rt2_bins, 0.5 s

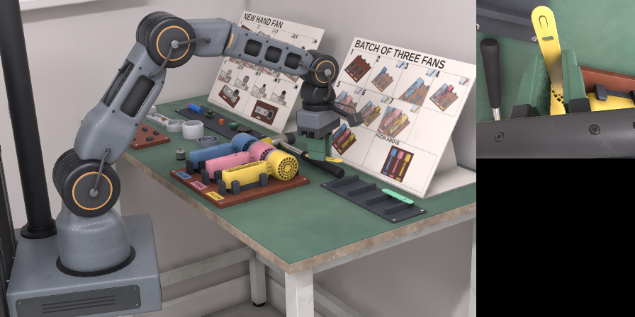R 555 119 93, 1 0 -100, -70 -71 -1, 15. Base. Camera 156 -1458 688, 13 93 -35, 99 -16 -6

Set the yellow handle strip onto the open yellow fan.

0 89 137 135 126 128 198 223 128 128 128
